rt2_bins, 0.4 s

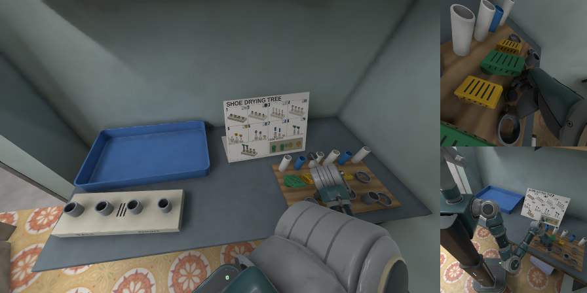R 82 -565 850, 1 1 -100, -51 -86 -1, 46, tips 15 16 124, 23 77 125, 7 77 125, -10 41 66, -21 39 60. Base. Head -37 48. Camera 112 -52 1476, 53 -40 -75, -60 -80 0

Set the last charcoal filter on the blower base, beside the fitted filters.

0 128 128 127 128 128 128 154 128 132 128 128 125 128 128 124 128 128 128 128 128 128 128 128 128 128 128 128
